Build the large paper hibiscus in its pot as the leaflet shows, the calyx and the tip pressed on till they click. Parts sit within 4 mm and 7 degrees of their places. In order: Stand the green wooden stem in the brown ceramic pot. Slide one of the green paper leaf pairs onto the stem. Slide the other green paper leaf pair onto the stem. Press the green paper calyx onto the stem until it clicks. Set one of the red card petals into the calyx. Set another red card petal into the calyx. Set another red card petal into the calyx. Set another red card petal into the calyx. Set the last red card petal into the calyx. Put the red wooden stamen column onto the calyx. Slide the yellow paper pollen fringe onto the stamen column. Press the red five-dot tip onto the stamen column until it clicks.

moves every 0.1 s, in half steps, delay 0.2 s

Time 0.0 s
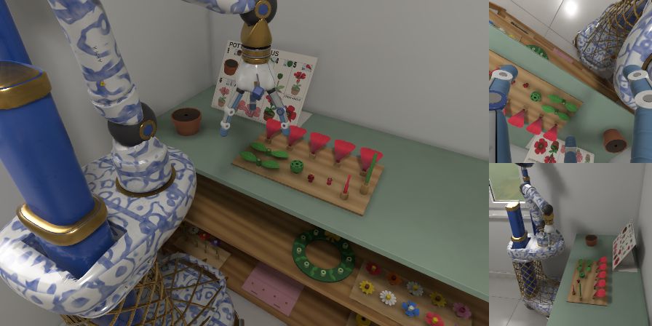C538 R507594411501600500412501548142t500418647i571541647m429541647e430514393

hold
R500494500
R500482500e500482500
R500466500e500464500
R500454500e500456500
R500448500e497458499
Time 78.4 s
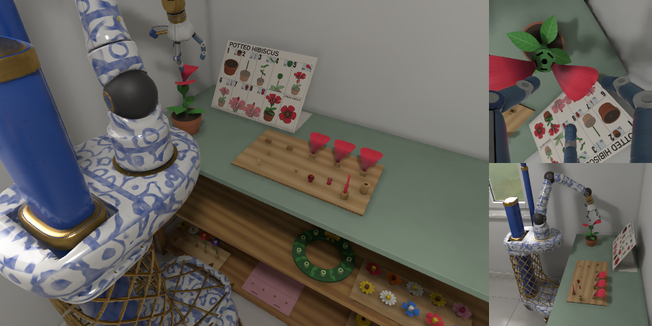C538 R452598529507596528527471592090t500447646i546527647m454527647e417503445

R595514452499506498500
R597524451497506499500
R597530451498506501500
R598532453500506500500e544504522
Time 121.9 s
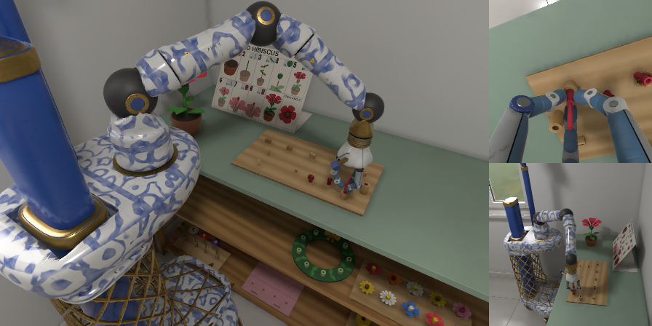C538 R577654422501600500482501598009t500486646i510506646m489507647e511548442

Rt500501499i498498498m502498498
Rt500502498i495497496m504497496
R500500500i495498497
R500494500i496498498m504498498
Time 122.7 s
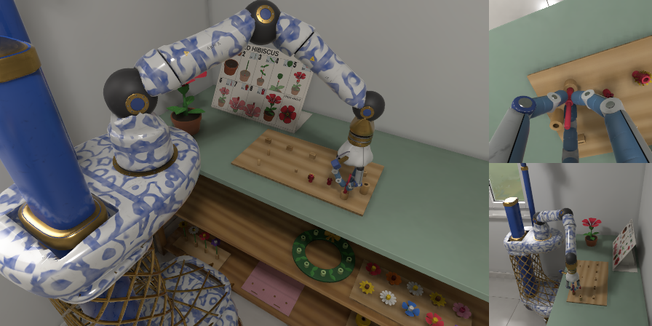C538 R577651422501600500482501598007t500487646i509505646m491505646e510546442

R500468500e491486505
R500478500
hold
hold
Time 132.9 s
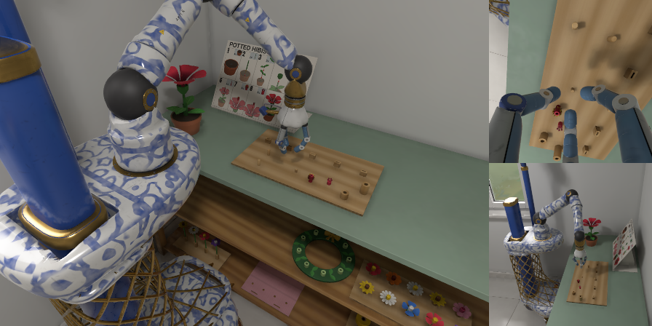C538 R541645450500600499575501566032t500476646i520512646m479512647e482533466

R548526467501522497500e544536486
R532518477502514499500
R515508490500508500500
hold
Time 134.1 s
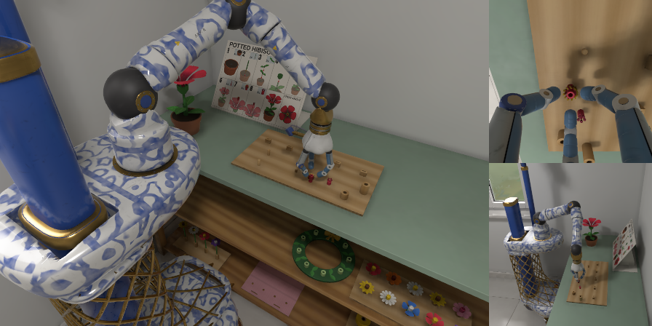C538 R555657440501600500588499548032t500476646i520512646m479512647e495546463

hold
hold
Rt500502500i498499500m503498500
Rt500504500i496498500m504497500
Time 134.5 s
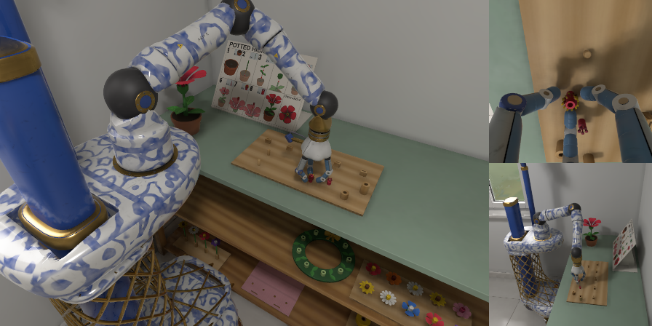C538 R555661440501600500588499548032t500476646i520512646m479512647e495547463

Rt500504500m504497500
Rt500504500i496498500m505497500
Rt500504500i496498500m505498500
Rt500504500i496498500m505498500
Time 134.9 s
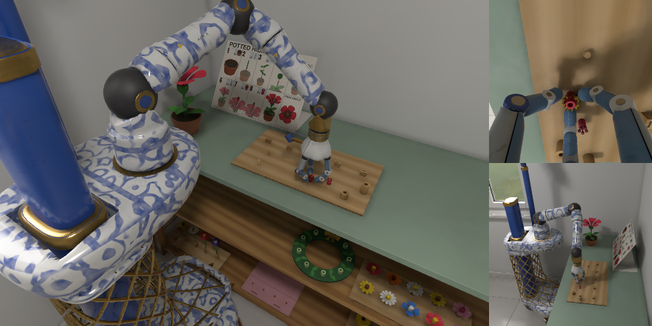C538 R555661440501600500588499548023t500481646i517510646m483509647e495547463

Rt500504500i496497500m505497500
Rt500501500i498499499m502498499
Rt500503498i494496497m507496496
R500500500t500507496i490494494m511494493
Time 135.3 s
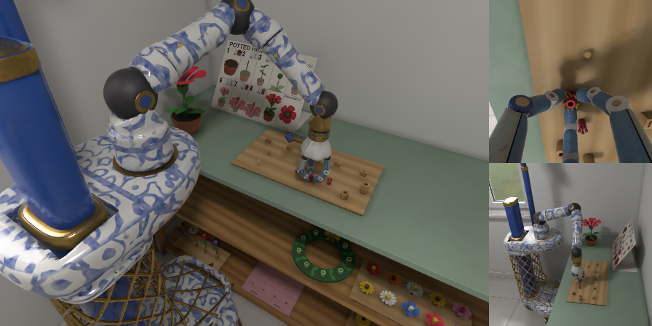C538 R555661440501600500588499548017t500483647i515509647m486508648e495547463

hold
R500494500i491495495m509495495
R500488500
R500478500
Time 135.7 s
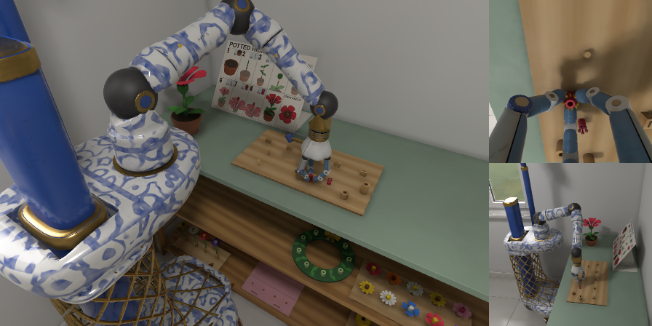C538 R555660440501600500588499548015t500484646i514508646m487507646e495547463

R500468500
R500466500e485484506
R500468500
R500480500
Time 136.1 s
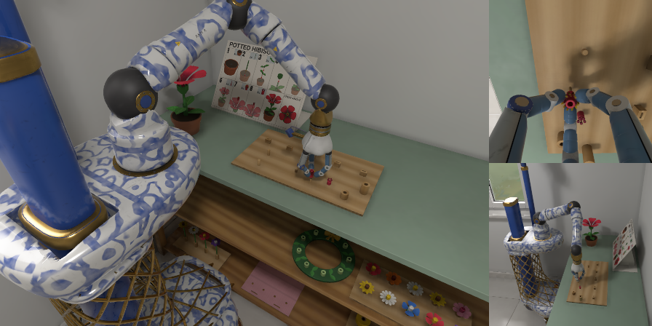C538 R555654440501600500588499548015t500484646i514508646m487507646e493543463

hold
hold
hold
hold
hold
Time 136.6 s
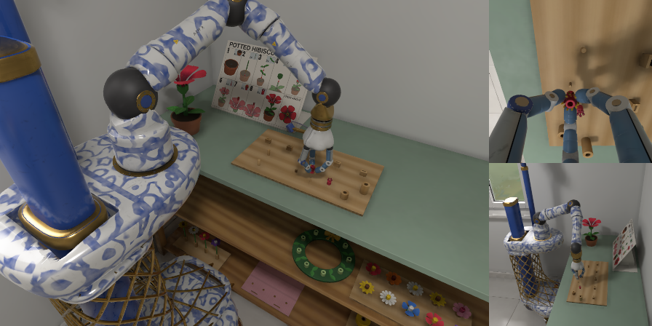C538 R555652440501600500588499548015t500484646i514508646m487507646e492542463

R485492512500498500500
R467482525500494500500
R450470538498492501500
R436462547499490503500
R427458555501490502500e423454522
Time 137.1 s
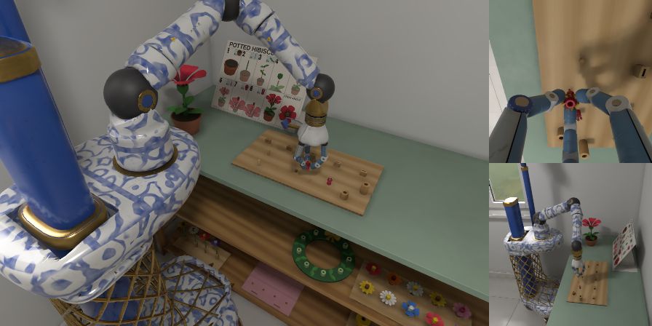C538 R550649444501600500586499550015t500484646i514508646m487507646e489539464

R421456557501488502500e416456521
R420454560499488503500
R420454560499488503500
R419454558500488504500
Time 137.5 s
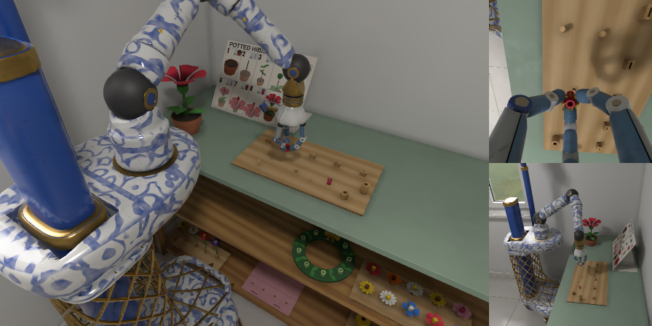C538 R531638458501600500581499558015t500484646i514508646m487507646e468526469

R420454560500488504500e414464493
R420454560499488503500e414470492
R418454560499488503500e417470484
R420454560500488504500e424474479
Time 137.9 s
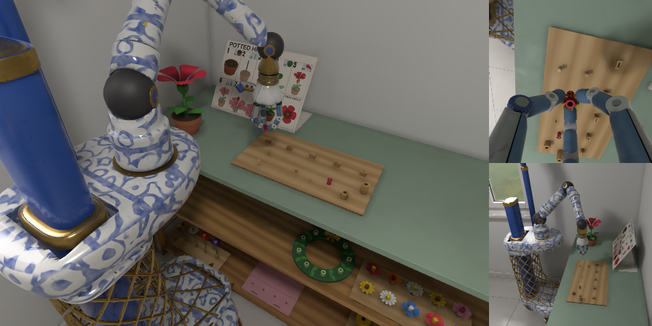C538 R514628471499600500575500566015t500484646i514508646m487507646e448517467

R422456559500488504500e429478475
R420456560499488503500e434478471
R422454559501488502500e440480471
R422454559501488504500e445486471
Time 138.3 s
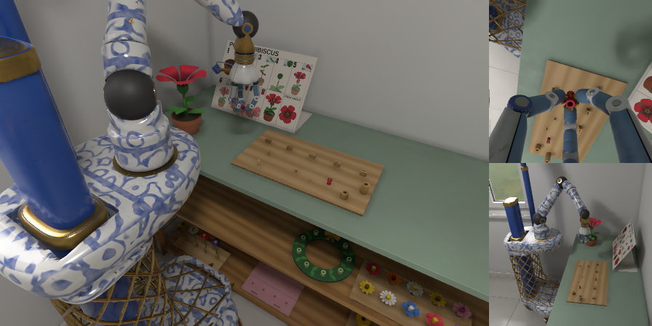C538 R495618484498600499569502572015t500484646i514508646m487507646e432512461

R422456559500488504500
R420454562499488503500
R420454560501488502500
R422456559501488504500e463498482
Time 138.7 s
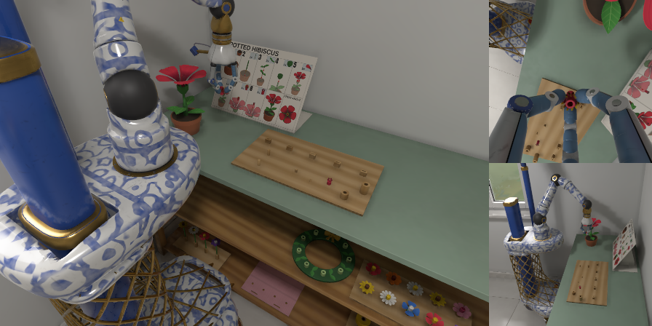C538 R478607497497600499562502578015t500484646i514508646m487507646e420509455

R422456559501488504500
R420458562501488502500
R420460560501488502500
R427464555501490504500e478510504
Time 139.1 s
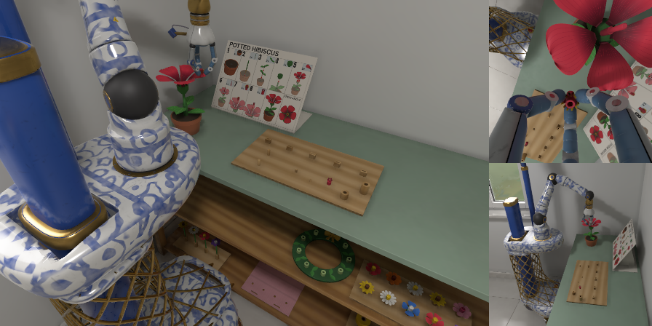C538 R460597510496600500554502584015t500484646i514508646m487507646e413509451

R437470549501490504500
R454478536501492502500
R469486524
R483492513501498502500
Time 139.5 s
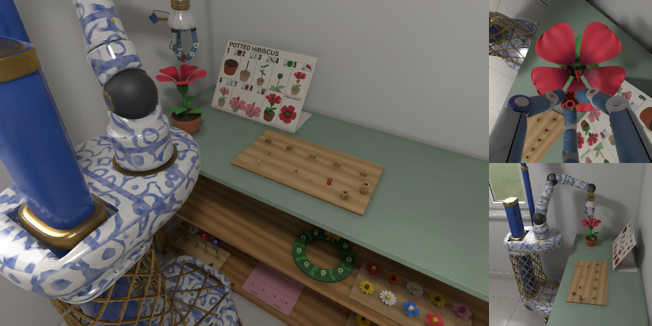C538 R446591520495600499549503587015t500484646i514508646m487507646e409510452

hold
hold
hold
R502518499
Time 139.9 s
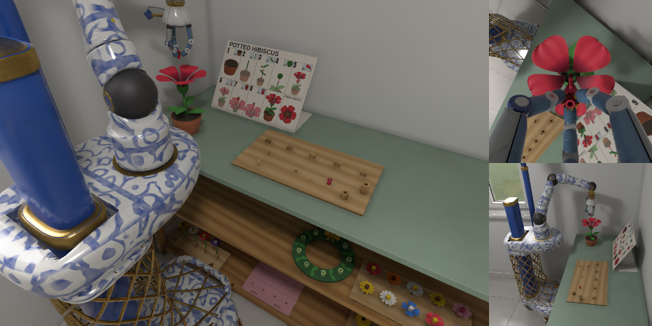C538 R443590523495600499547503588015t500484646i514508646m487507646e408511453

R503532501
R503528501
R502522499
R499518498
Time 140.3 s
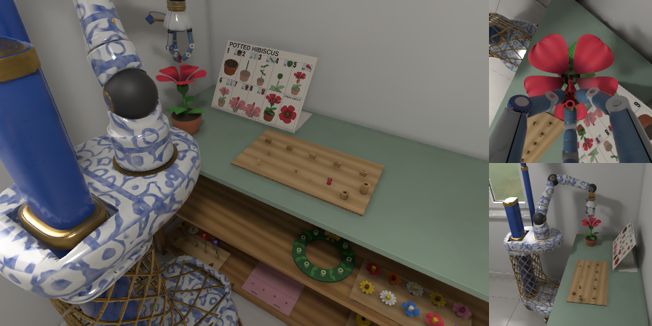C538 R443594523495600499547503588015t500484646i514508646m487507646e408512454

R500520500
R500526500
R498532501e492514514
R498532501e492516514
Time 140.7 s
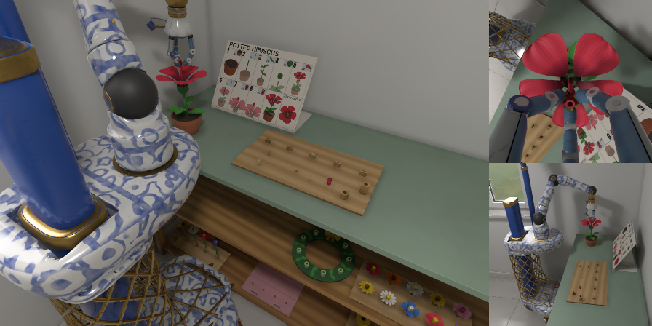C538 R443599523495600499547503588015t500484646i514508646m487507646e408513455

R500528500e496512512
R502516499
hold
hold
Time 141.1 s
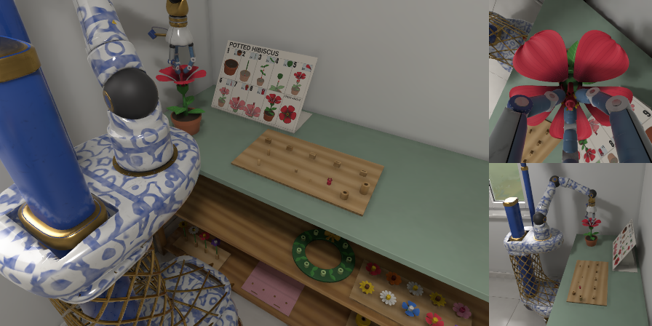C538 R443606523494600499547503588015t500484646i514508646m487507646e407516458

hold
R500502500498500501500t500505498i494496497m506497497
Rt500502499i498499499m502499499
Rt500499500i501500500m499500500
Rt500498500i501501500m499500500
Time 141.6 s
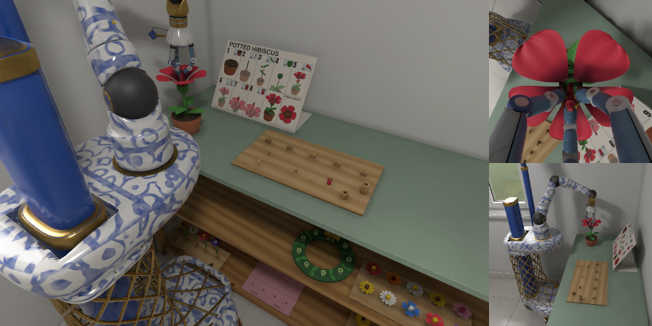C538 R443606523494600499547504588015t500484646i514508646m487507646e407516458

Rt500498500i501501500m498501500
R500500500t500498500i502501500m498501500
Rt500497500i503502500m497502500
Rm496503500
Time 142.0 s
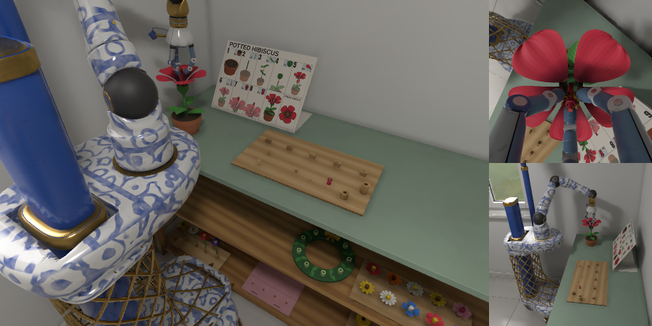C538 R443606523494600499547504588020t500481646i516509646m485508646e407516458

hold
Rt500499500i501501500
R500498500
R500488500i501500500
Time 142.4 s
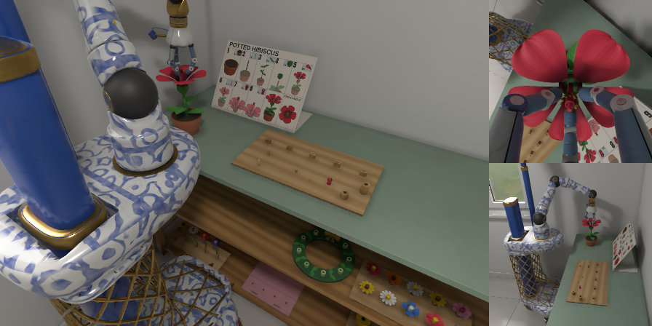C538 R443606523494600499547504588027t500479646i519511646m481511646e407516458

R500478500
R502464499t500499500m499500500
R500454500
R500458500
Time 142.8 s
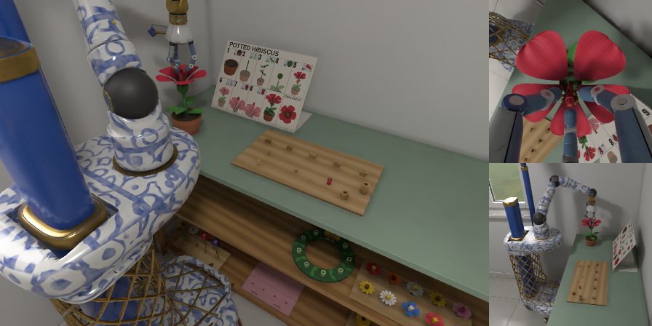C538 R443601523494600499547504588028t500478646i519511646m481511646e407515456

R499466498
R500480500
hold
hold
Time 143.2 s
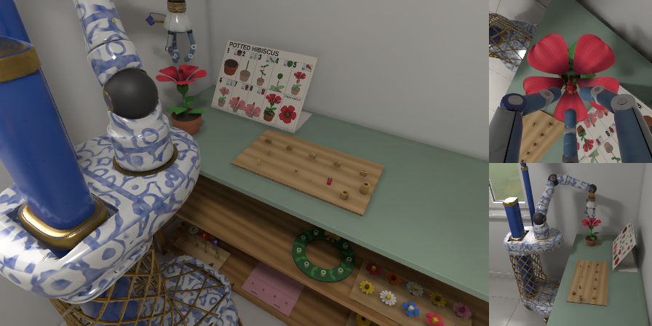C538 R443594523494600499547504588029t500477646i519511646m480511647e409512454

hold
hold
R517498487500496500500
R536496476500494500500e510490492
R554506463502492499500e516488492
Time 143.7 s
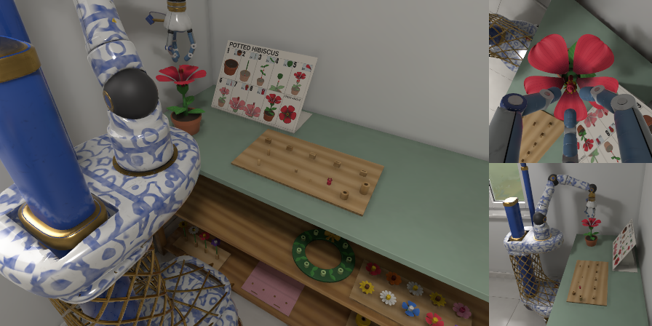C538 R444594522494600499547504588029t500477646i519511646m480511647e409512454

R567522452502490499500e525486493
R578532445500488500500e531486497
R584536443499488498500e535488502
R584538443501488497500e538492505
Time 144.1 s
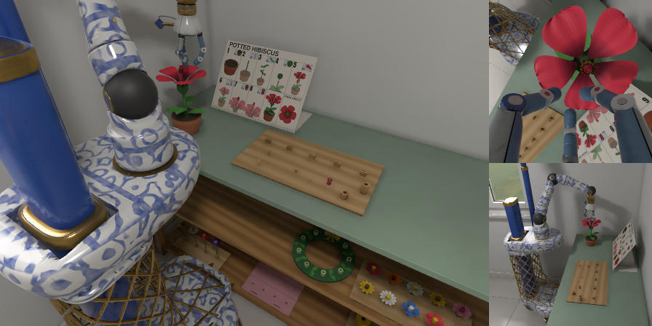C538 R457597513494600500541503591029t500477646i519511646m480511647e415509452

R583540442501486497500e540494509
R584540443499486498500e542498514
R584542443499488498500e547502519
R582542444501488497500e549506518
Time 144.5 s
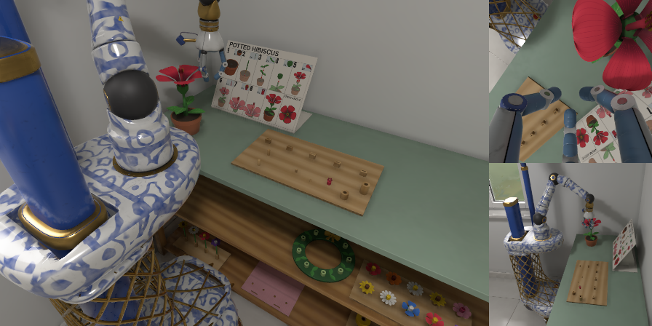C538 R476606501495600499531502595029t500477646i519511646m480511647e424507455

R584542443501488497500e553508521
R583542442501488497500e557512521
R582542444501486497500
R584542443500486496500
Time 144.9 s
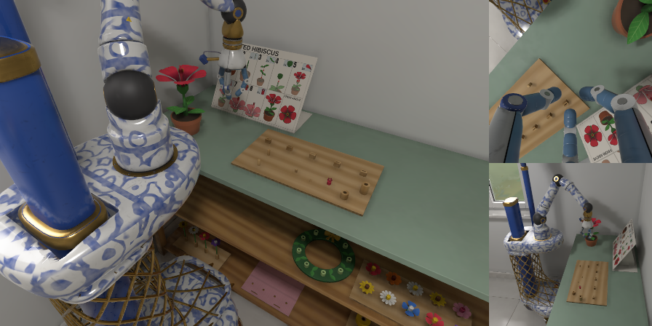C538 R494615488496600500522501598029t500477646i519511646m480511647e437509459

R584542443499488496500
R584540443499488498500e574526515
R584540443501488497500e577530512
R583542442501488497500e579530505
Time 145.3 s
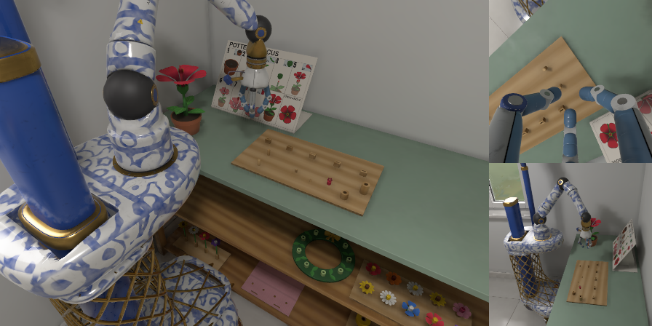C538 R513625475497600499512501599029t500477646i519511646m480511647e453514463

R584542443501488497500e581532500
R584542443501486497500e581536495
R582540444501486497500e579538488
R584540443501488497500e578540482
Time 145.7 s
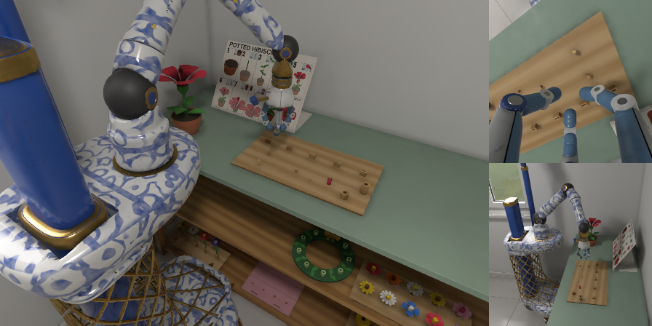C538 R532635463497600499502501600029t500477646i519511646m480511647e472522464

R584542443500488496500e577544478
R584542443500488496500e576548474
R582540444501488497500e574550468
R576536451501488497500e565548467
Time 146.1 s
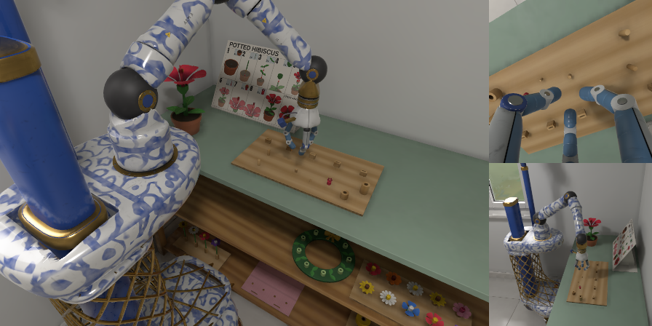C538 R550644450499600499492501600029t500477646i519511646m480511647e490533459

R567532456500490496500e553544470
R550524467501492497500
R533516479
R516508492
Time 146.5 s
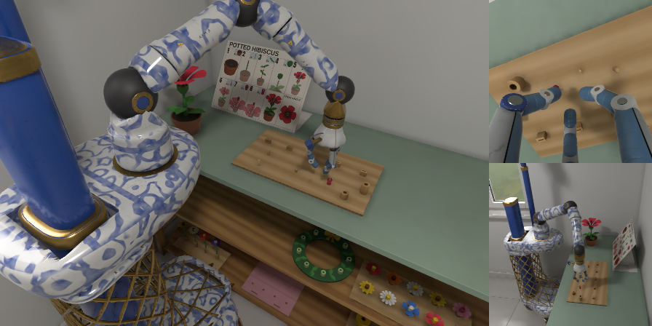C538 R566652439499600500484500599029t500477646i519511646m480511647e503543452

hold
R500498500499500498500
R500498500
R500502500
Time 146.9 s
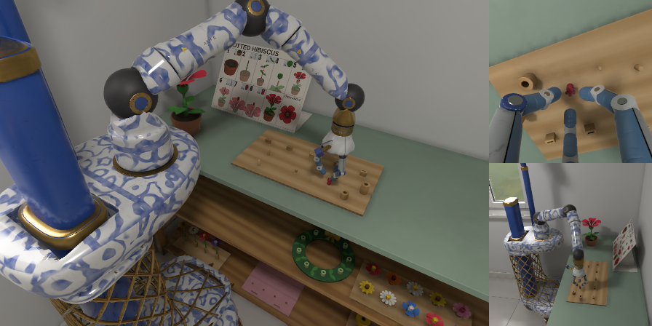C538 R569654437499600500482500598029t500477646i519511646m480511647e504544451

R500516500499498498500
R500532500
R500540500
R500536500
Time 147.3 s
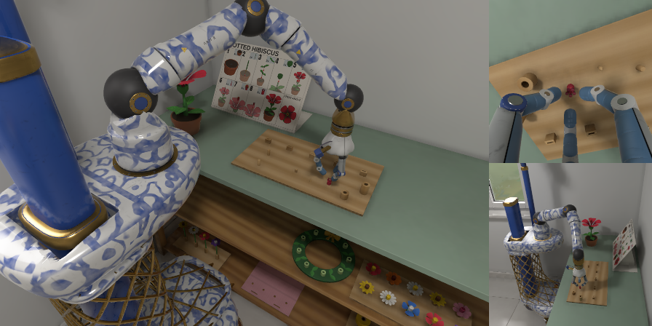C538 R569656437500600500482501598029t500477646i519511646m480511647e504545451

R500520500
hold
hold
Rt500502500i498499500m502499500
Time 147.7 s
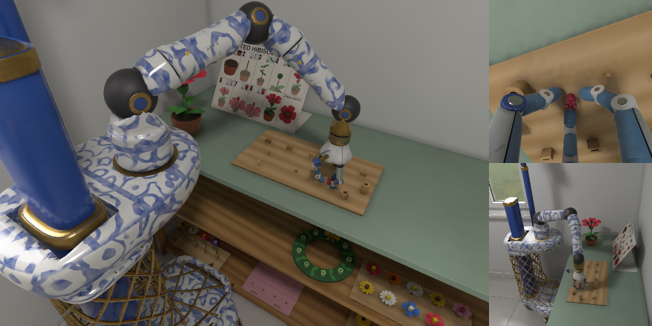C538 R569663437500600499481501598029t500477646i519511646m480511647e506549450

Rt500504500i496498500m504498500
Rm504498500
Rt500504500i496498500m504498500
Rt500504500i496498500m504498500
Ri496498500m504498500
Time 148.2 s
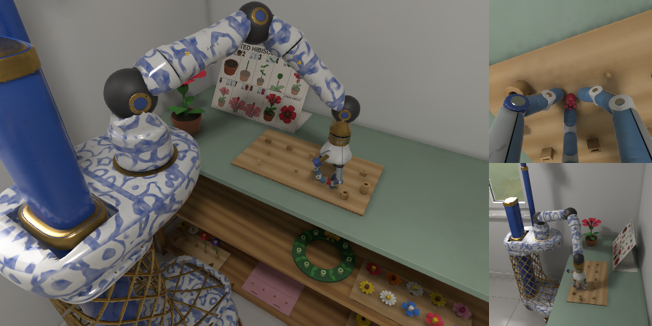C538 R569663437501600499481501598022t500481646i516509646m484509647e506549450

Rt500504501i496498500m505498500
Rt500504501i496498500m505498500
Rt500504500i496498500m505497500
Rt500501499i499499499m501499499
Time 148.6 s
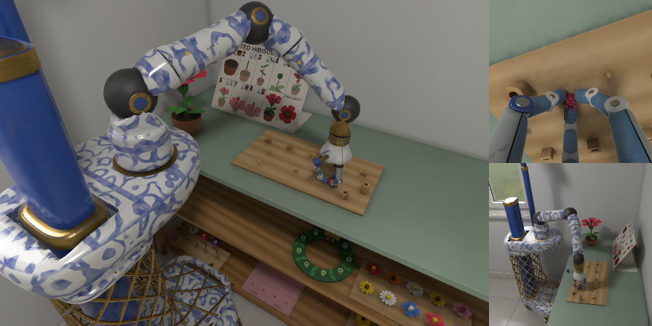C538 R569663437501600499481501598012t500485647i512507647m488507647e506549450

Rt500504498i495497497m505497497
Rt500507496i491495494m509494494
Rt500509495i489494493m511493493
R500494500t500509496
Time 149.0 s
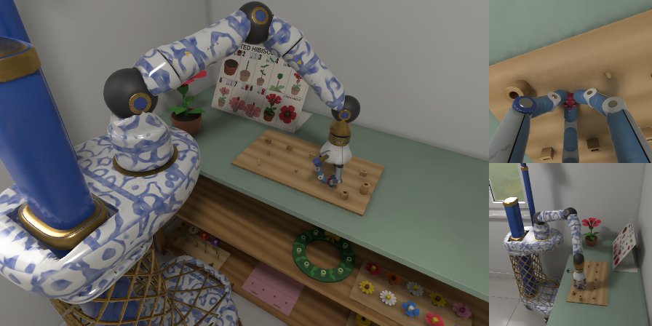C538 R569663437501600499481501598010t500486647i511506647m489506647e506549450

R500488500t500508496i491494495
R500480500
R500474500
R500472500
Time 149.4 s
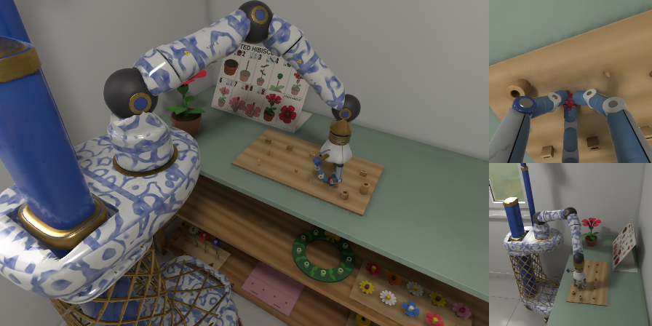C538 R569662437501600499481501598008t500487646i510506645m490506646e506548450

R500474500e491486503
R500484500e493494505
Re497498503
hold
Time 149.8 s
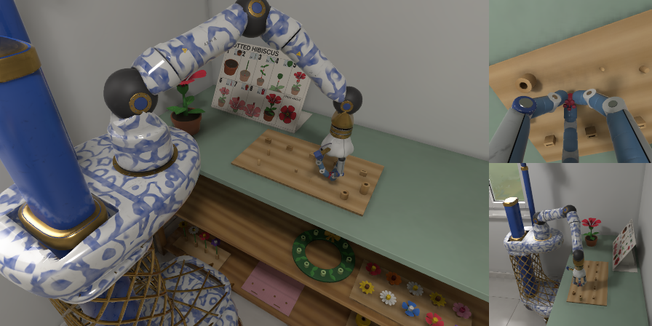C538 R569656437501600500482501598008t500487646i510506646m490506646e504545451

hold
hold
hold
R485492510500498500500
R465482521500496500500
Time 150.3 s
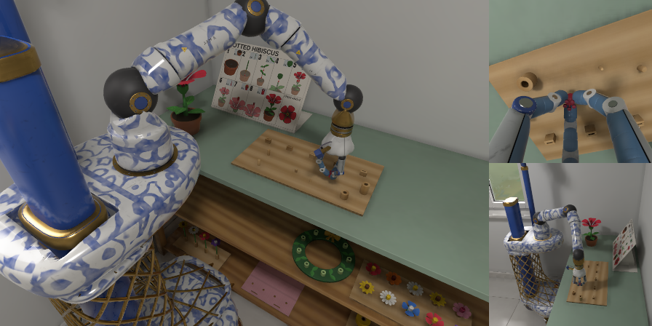C538 R569655437501600499481501598008t500487646i510506646m490506646e504545451

R447472535500492500500
R432464547500490500500e443448530
R422460555500490500500e431444532
R416456557498490501500e425444528
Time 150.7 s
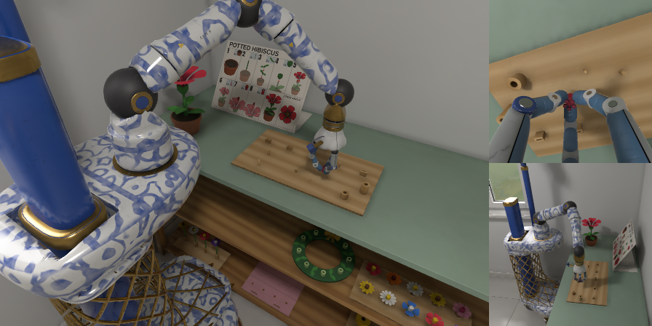C538 R561651443501600500477501597008t500487646i510506646m490506646e495535456

R415456557498490501500e421446523
R415456557498490501500e421450517
R416456557499488503500e421454510
R416456557499488503500e420456504
